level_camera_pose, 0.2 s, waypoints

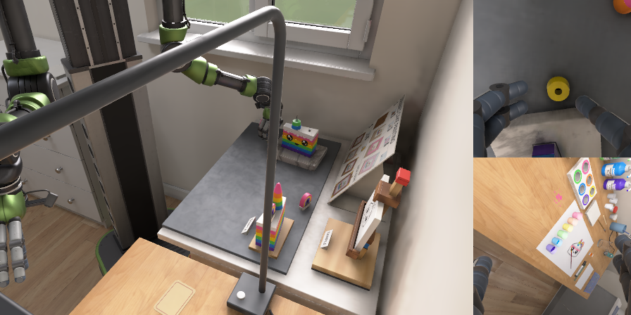R -403 539 391, 20 76 -62, 42 -64 -64, 126, tips 0 -75 146, 12 74 147, -12 74 147. L 142 782 1233, -2 100 -1, 71 2 70, 51, tips 0 34 145, 12 -34 147, -12 -33 146. Base. Camera 835, 0 59 81, 100 0 0
R399635348520576438542436436126t500500500i500500500m500500500 L536696558498600499571502570051t500500500i500500500m500500500 B500500500

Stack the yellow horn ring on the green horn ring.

L536696559498600499572502570051
